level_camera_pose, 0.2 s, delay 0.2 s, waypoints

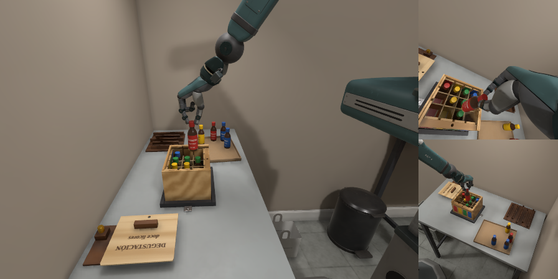R -59 209 599, 0 100 0, -94 0 33, 7, tips 15 30 125, 16 60 126, 6 44 68. Base. Camera 1254, 0 42 91, 100 1 0
R485552400500600500406500533007t500500500i500500500m500500500 B500500500

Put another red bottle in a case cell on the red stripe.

R481553383500600500403500522000t500504499i500496499m500500501
